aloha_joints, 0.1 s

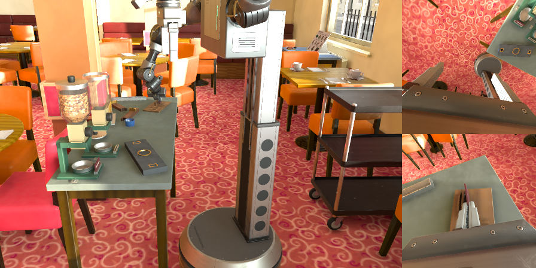R joints 53 53 -122 69 -63 -35 55, 260 -690 43, -26 -70 -67, -94 35 0, 2. L joints -16 131 12 114 -65 33 132, 405 489 516, 0 0 -100, 0 -100 0, 110. Torso joints 914. Base. Camera 584 1456 668, -25 -89 -37, -96 27 1
[-0.274, 2.294, 0.217, 1.990, -1.132, 0.568, 2.304, 1.00, 0.918, 0.920, -2.122, 1.197, -1.098, -0.619, 0.958, 0.02, 0.914, 0.000, 0.000, 0.000]

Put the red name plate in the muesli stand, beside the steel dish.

[-0.272, 2.293, 0.217, 1.991, -1.132, 0.567, 2.304, 1.00, 0.954, 0.958, -2.114, 1.267, -1.144, -0.643, 0.980, 0.00, 0.914, 0.000, 0.000, 0.000]
